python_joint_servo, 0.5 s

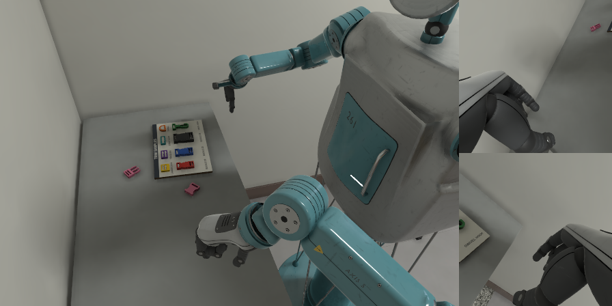R joints -17 51 10 122 16 -108 105, 287 -518 143, 0 0 -100, -7 -100 0, 36, tips 15 11 124, 15 81 126, 6 43 74. L joints 67 49 -55 114 62 -76 26, 497 178 311, -1 0 -100, -86 51 0, 25, tips 15 -19 124, 15 -75 126, 7 -43 74. Torso joints 368. Base. Camera 580 488 852, -21 -71 -67, -96 27 2
right.servo_j([-0.294, 0.897, 0.181, 2.122, 0.279, -1.892, 1.828])
right.gripper.move(0.036)
right.move_thumb(0.015, 0.011, 0.124)
right.move_index(0.015, 0.081, 0.126)
right.move_middle(0.006, 0.043, 0.074)
left.servo_j([1.165, 0.852, -0.954, 1.981, 1.088, -1.322, 0.453])
left.gripper.move(0.025)
left.move_thumb(0.015, -0.019, 0.124)
left.move_index(0.015, -0.075, 0.126)
left.move_middle(0.007, -0.043, 0.074)
torso.move(0.368)
base.move(0.000, 0.000, 0.000)

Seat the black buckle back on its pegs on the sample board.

finish()
